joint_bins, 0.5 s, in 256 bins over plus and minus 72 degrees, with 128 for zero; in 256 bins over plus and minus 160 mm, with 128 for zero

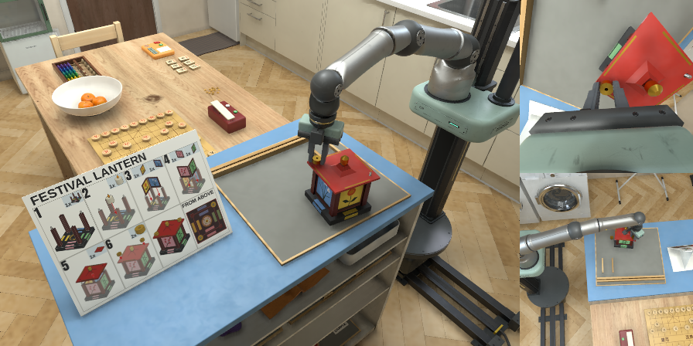R joints 0 64 19 36 -17 82 159, 755 73 159, 0 0 -100, -54 84 0, 23. Torso joints 575. Base. Camera 1401 706 858, -44 -62 -65, -82 58 1

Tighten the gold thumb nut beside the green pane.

128 128 128 128 128 128 128 92 128 128 128 128
